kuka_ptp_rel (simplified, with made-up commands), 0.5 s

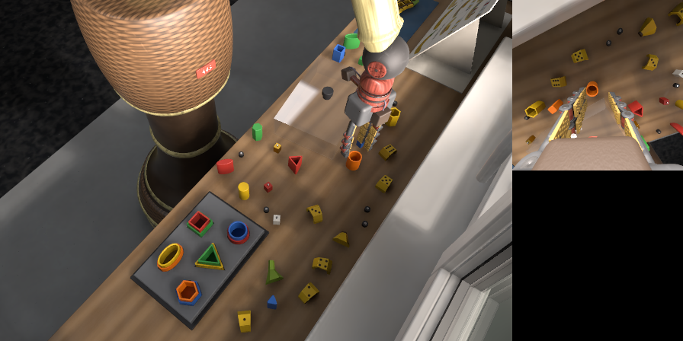R joints -14 36 38 80 -1 25 26, 593 138 866, 0 -1 -100, -20 -98 1, 47. Torso joints 372. Base. Camera 859 -408 1684, -39 34 -85, 68 74 -2

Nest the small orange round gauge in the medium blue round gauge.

PTP_REL {A1 -0.98, A2 3.35, A3 0.02, A4 -2.51, A5 0.21, A6 -0.55, A7 0.37}
